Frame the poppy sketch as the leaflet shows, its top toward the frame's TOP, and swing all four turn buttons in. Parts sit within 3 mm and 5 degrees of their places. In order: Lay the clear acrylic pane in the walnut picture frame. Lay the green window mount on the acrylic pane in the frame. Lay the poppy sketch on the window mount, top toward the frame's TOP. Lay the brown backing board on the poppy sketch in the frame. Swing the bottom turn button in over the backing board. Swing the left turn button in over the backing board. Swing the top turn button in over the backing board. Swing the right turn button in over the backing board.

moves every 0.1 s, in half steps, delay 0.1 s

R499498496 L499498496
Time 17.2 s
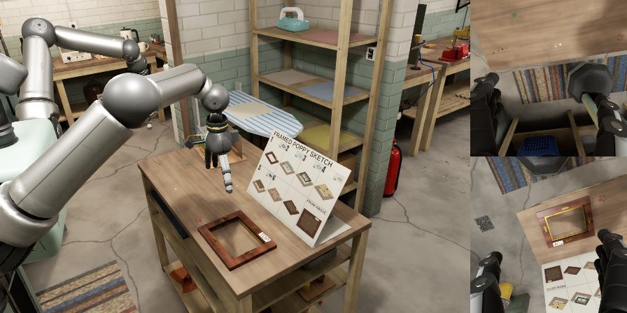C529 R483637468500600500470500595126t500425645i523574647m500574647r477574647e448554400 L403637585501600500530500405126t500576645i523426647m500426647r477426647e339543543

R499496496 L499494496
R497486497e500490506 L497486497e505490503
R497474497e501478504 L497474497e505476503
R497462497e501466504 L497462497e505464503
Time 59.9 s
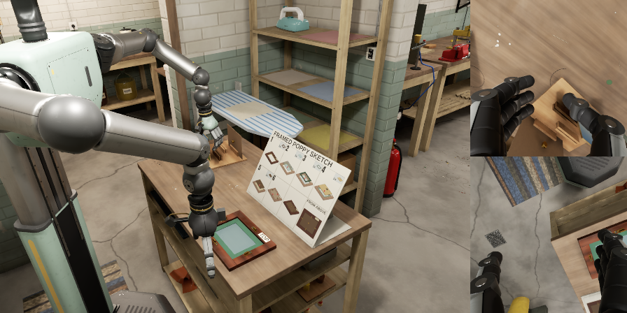C529 R471672425500600500480500598126t500425645i523574647m500574647r477574647e427557383 L461682615506600497406507533039t500529645i523472646m500472646r477473647e397566636

L465478613502424508500
L467480604500430506500
L470482593499438504500
L477486570501454504500
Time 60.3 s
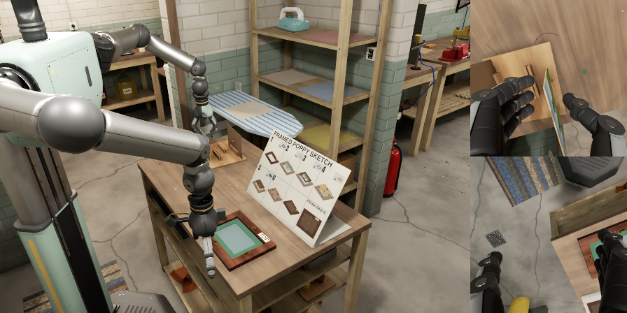C529 R471672425500600500480500598126t500425645i523574647m500574647r477574647e427557383 L454678639502600499402502479039t500529645i523472646m500472646r477473647e391563637

L486490542501472504500
L493494517501488502500
L497496503
hold
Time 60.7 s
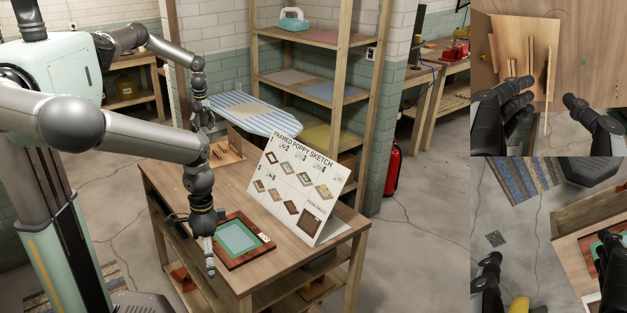C529 R471672425500600500480500598126t500425645i523574647m500574647r477574647e427557383 L452677648500600500408500462039t500529645i523472646m500472646r477473647e391562637

hold
hold
hold
L501498496
L500498494
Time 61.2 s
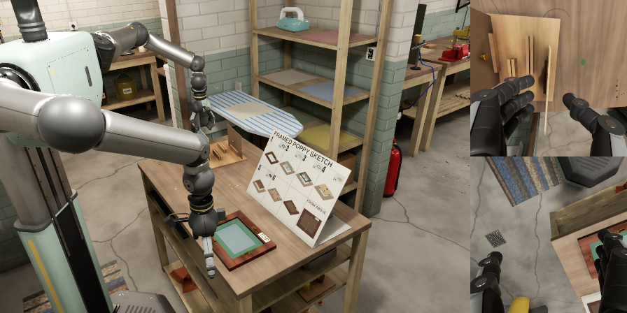C529 R471672425500600500480500598126t500425645i523574647m500574647r477574647e427557383 L452677647500600500407500462039t500529645i523472646m500472646r477473647e391562637

hold
hold
hold
L498508499500498500500t500498500i500503500m500503500r500503500
L498520501t500496500i500504500m500505500r500505500
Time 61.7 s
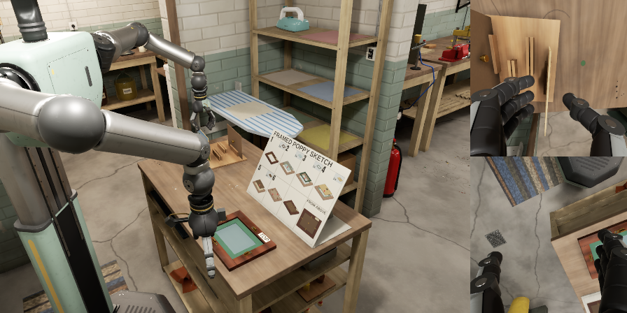C529 R471672425500600500480500598126t500425645i523574647m500574647r477574647e427557383 L452677647500600500407500462039t500529645i523472646m500472646r477473647e392563637

L498536501499498498500i500504500r500505500
L498546499t500496500i500504500m500505500r500505500
L498540499502498499500t500496500i500504500m500505500r500505500
L499526498t500496500i500504500m500505500r500505500
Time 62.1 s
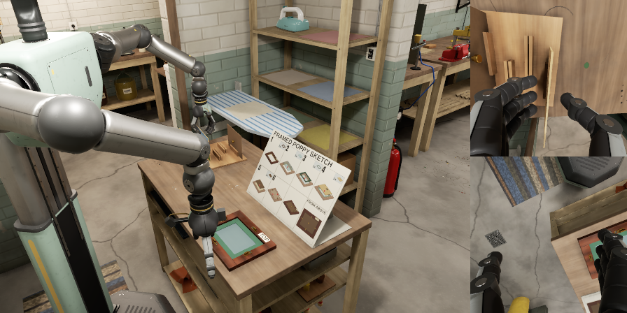C529 R471672425500600500480500598126t500425645i523574647m500574647r477574647e427557383 L452686647500600500408500461030t500525644i523477646m500478646r477478647e395566636

L498512499t500496500i500504500m500505500r500505500
L497502497t500496500i500504500m500505500r500505500
Lt500496500i500504500m500505500r500505500
Lt500496500i500504500m500505500r500505500
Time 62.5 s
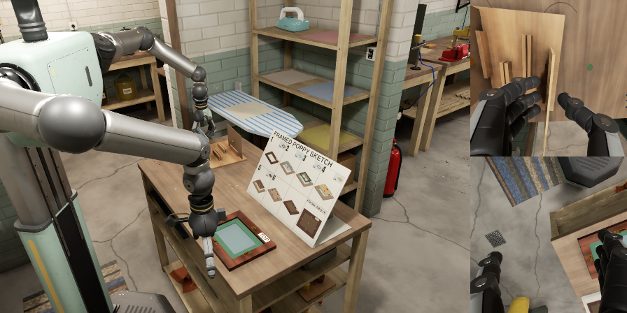C529 R471672425500600500480500598126t500425645i523574647m500574647r477574647e427557383 L452688647500600500408500460020t500521644i523481646m500483646r477484647e396567636

Lt500496500i500504500m500505500r500505500
Lt500496500i500504500m500505500r500505500
Lt500496500i500504500m500505500r500506500
Lt500496500i500504500m500505500r500506500
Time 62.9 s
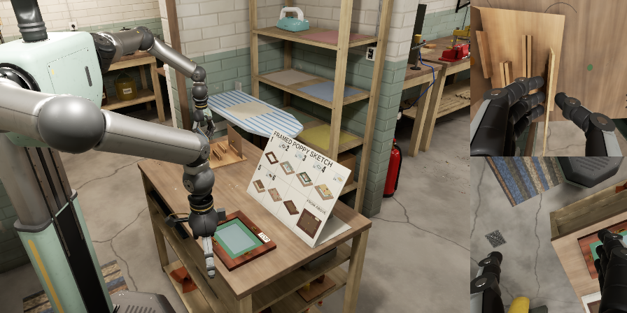C529 R471672425500600500480500598126t500425645i523574647m500574647r477574647e427557383 L452688647500600500408500460011t500517644i523485646m500488647r477489647e396567636

Lt500496500i500504500m500505500r500506499
Lt500496500i500504500m500505500
Lt500496500i500504500m500504500r500503500
L498498499t500501500i500504500r500501500
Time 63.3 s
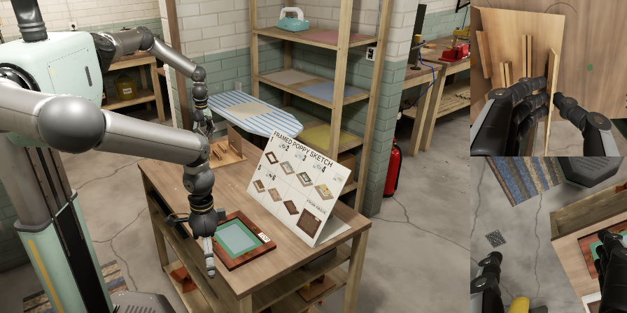C529 R471672425500600500480500598126t500425645i523574647m500574647r477574647e427557383 L452688647500600500408500460002t500513645i523490646m500494647r477494647e396566636

Li500505500m500501500
L498496499i500505500
L498484499t500492497i500502499m500504498r500504498
L498468499t500485494i500504497m500508496r500508496
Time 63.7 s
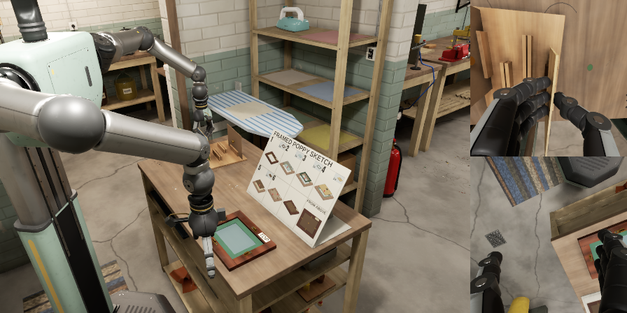C529 R471672425500600500480500598126t500425645i523574647m500574647r477574647e427557383 L452688647500600500408500460002t500514645i523495647m500495647r477495647e396566636

L499450496t500480491i500506496m500511495r500511495
L500440487500502500500i500507496
L504444459500506500500t500483492
L511454428500512500500t500484492
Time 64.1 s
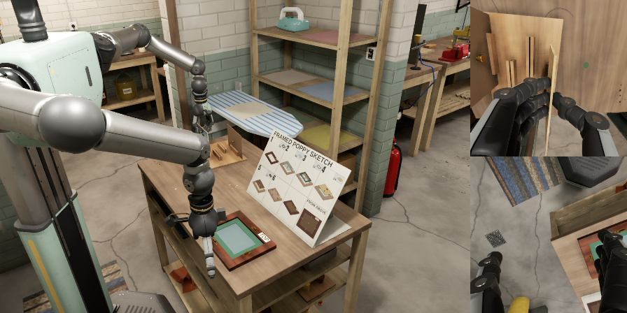C529 R471672425500600500480500598126t500425645i523574647m500574647r477574647e427557383 L453677645501600500408501461000t500511644i523494645m500495647r477496646e391562637

L518464400499528498500m500511495
L520468387501542496500
L522468380501558496500
L520468381501570496500
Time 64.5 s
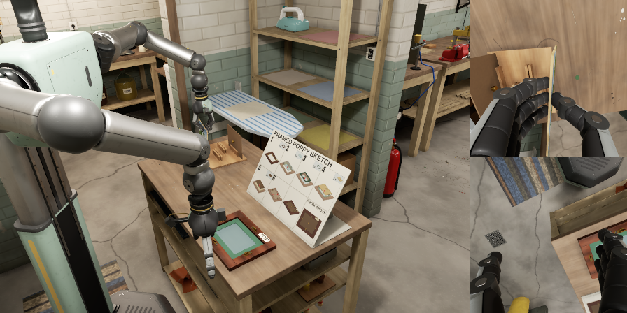C529 R471672425499600500480500598126t500425645i523574647m500574647r477574647e427557383 L457670624503600501401503485000t500510644i523494645m500495647r477496646e392562637

L520470381498578494500
L520474381498580494500
L522478380496580495500
L522480380496578493500e561522481
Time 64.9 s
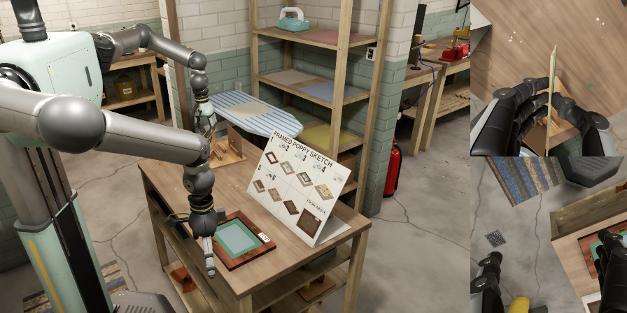C529 R471672425500600500480500598126t500425645i523574647m500574647r477574647e427557383 L462664598507600498409507542000t500510644i523494645m500495647r477496646e401566635

L521486378494580494500e572522474
L523490378494580495500e580524467
L521496378495580497500e588524459
L521502378493580498500e586526453
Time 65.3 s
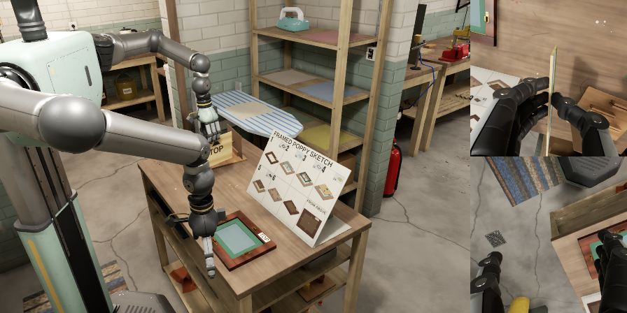C529 R471672425500600500480500598126t500425645i523574647m500574647r477574647e427557383 L468662572507599490449512585000t500510644i523494645m500495647r477496646e417570628

L522510380493578498500e589530442
L523516382493578498500e590532431
L523520382491578499500e589530421
L521526383492578500500e587528409
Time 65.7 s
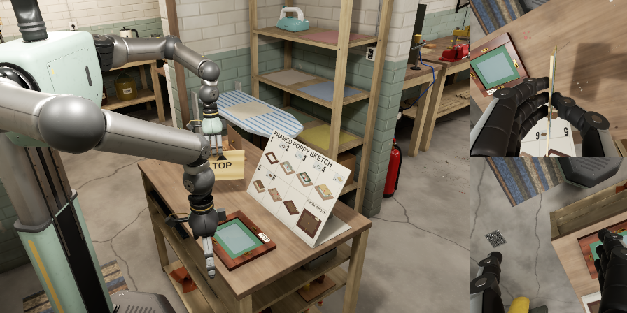C529 R471672425499600500480500598126t500425645i523574647m500574647r477574647e427557383 L473665546500599483506517598000t500510644i523494645m500495647r477496646e436577614

L523530382492580502500
L523532382494580502500e588512377
L523536384494580502500e582500364
L523536384495580504500e573490348
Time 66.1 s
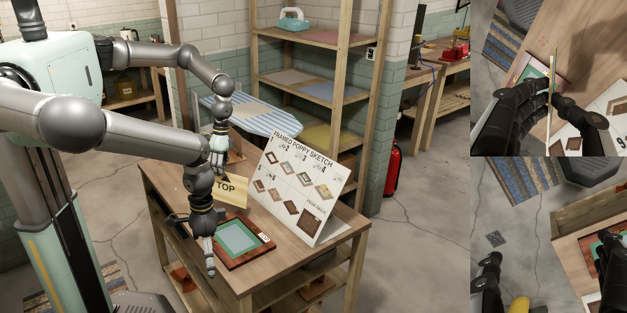C529 R471672425500600500480500598126t500425645i523574647m500574647r477574647e427557383 L478672520487598482560522577000t500510644i523494645m500495647r477496646e454580589

L519534392495574504500e557488345
L518528407497564503500e538492350
L511520434496546501500
L506512458498530501500
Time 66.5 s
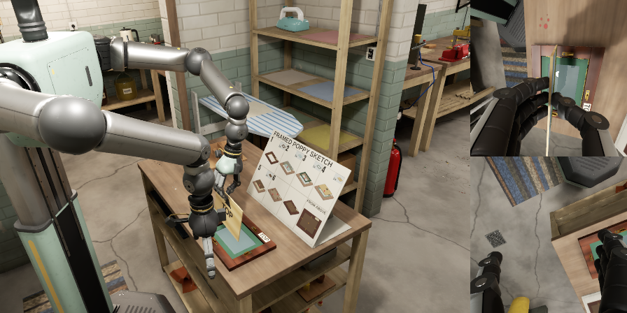C529 R471672424500600500480500598126t500425645i523574647m500574647r477574647e427557383 L483679498476596490589526537000t500510644i523494645m500495647r477496646e463578560

L504504484
L499500498499504498500
hold
hold
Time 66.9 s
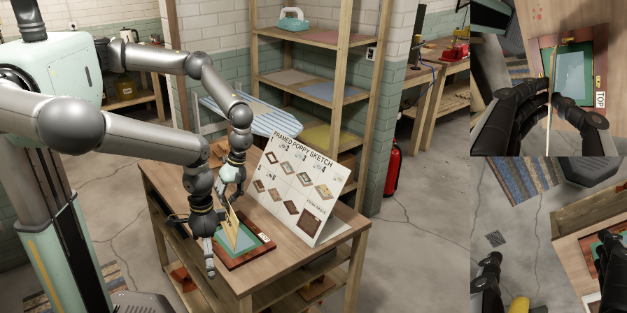C529 R471672425500600500480500598126t500425645i523574647m500574647r477574647e427557383 L483681495475596492592526528000t500510644i523494645m500495647r477496646e463578555

hold
hold
hold
L497500503i500507497m500512494r500511495
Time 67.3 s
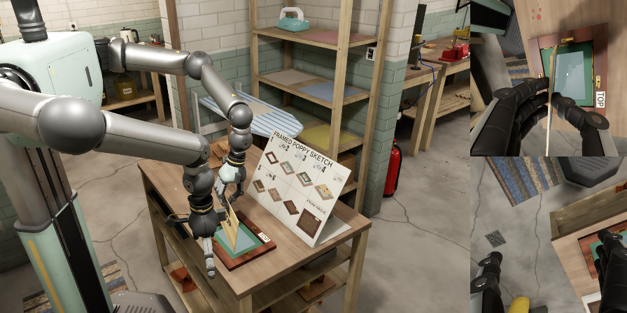C529 R471672424500600500480500598126t500425645i523574647m500574647r477574647e427557383 L483681495475596492592526528000t500510644i523494645m500495647r477496646e463578555

hold
hold
hold
L493510498495502497500
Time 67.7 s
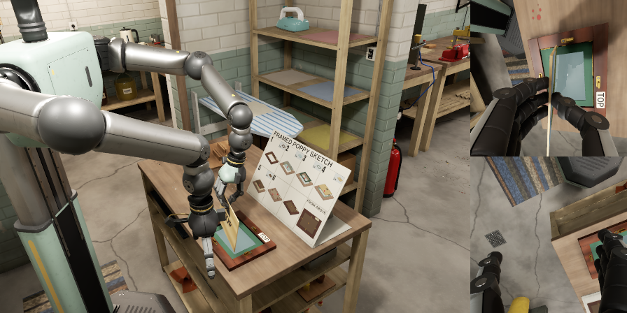C529 R471672425500600500480500598126t500425645i523574647m500574647r477574647e427557383 L483681495475596492592526528000t500510644i523494646m500495646r477496646e463578555

L488524495492504494500
L482528497494498494500
L479522494497490497500
L472512490498480499500
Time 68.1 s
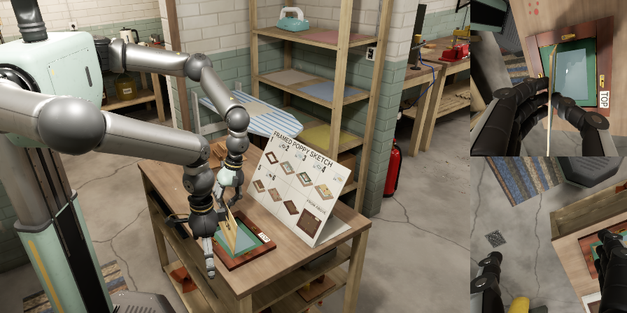C529 R471672425500600500480500598126t500425645i523574647m500574647r477574647e427557383 L481686494478597488593524527000t500511644i523494646m500495646r477497646e462582559

L467502487500474500500
L465498490500474500500
L472498492500480500500
L484500495500488500500
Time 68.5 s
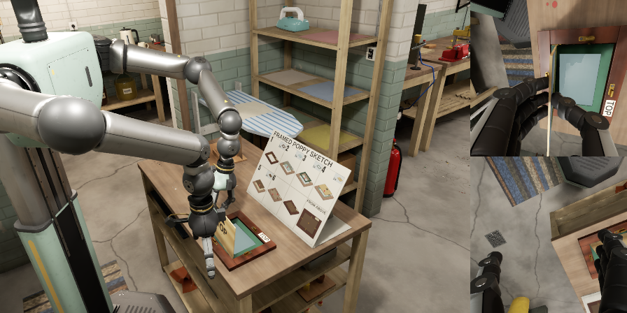C529 R471672425500600500480500598126t500425645i523574647m500574647r477574647e427557383 L475687491481597484587524543000t500511644i523494646m500495646r477497646e460585564

hold
hold
hold
L499498502499500502500t500492497i500504499m500506498r500505498
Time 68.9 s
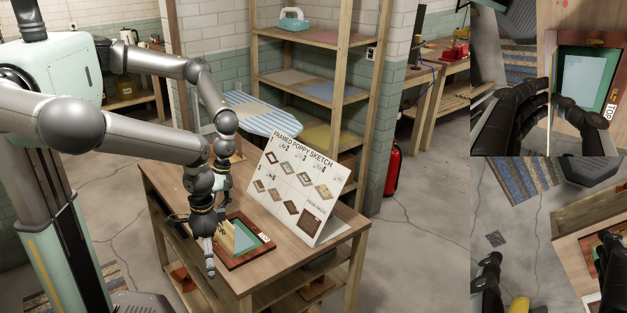C529 R471672425500600500480500598126t500425645i523574647m500574647r477574647e427557383 L474687490481597483585524546000t500510644i523494646m500495646r477497646e460586564

L501498504497500505500t500499500i500501500m500501500r500501500
L504500507494500508500t500501500i500499500m500499500r500499500
L509502508493500511500
L512506511491500513500t500501499i500499499m500499499r500499499
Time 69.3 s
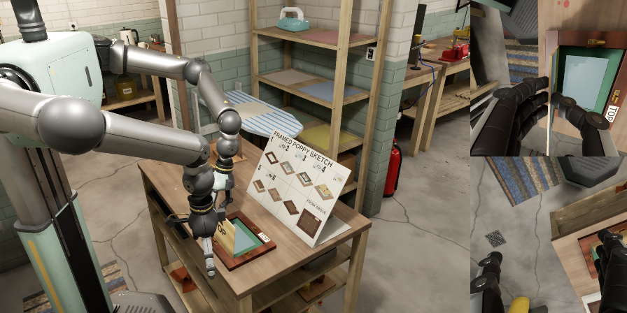C529 R471672425500600500480500598126t500425645i523574647m500574647r477574647e427557383 L475687491476595480584531545001t500512645i523492646m500494647r477495647e460586564

L514506510493500512500i500499499m500499499r500499499
L521510514t500505500i500495500m500495500r500495500
L528516517504500499500t500510500i500491501m500488500r500488500
L531522518509498495500t500514501i500488501m500486500r500485500
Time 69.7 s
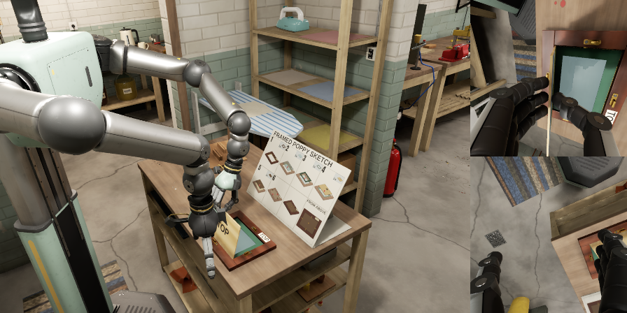C529 R471672425500600500480500598126t500425645i523574647m500574647r477574647e427557383 L480690494471593478582536545009t500516644i523489646m500490647r477491646e460587562

L531530518510498493500t500514501i500486501m500485500r500484500
L526540517510498493500t500513500i500486500m500486500r500486500
L523544514510498493500t500513500i500487500m500487500r500487500
L518548511508498493500t500513500i500487500m500488500r500487500
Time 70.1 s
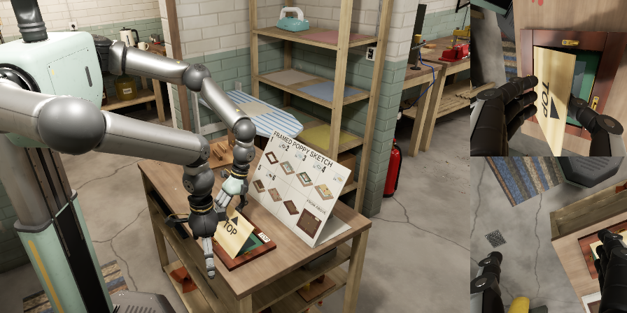C529 R471672425500600500480500598126t500425645i523574647m500574647r477574647e427557383 L487699498476596485583529549040t500531645i523473647m500473647r477474646e460590554

L511548507t500513500i500488500m500488500r500487500
L502544506501500498500r500491500
L501534502
L504522505t500504500
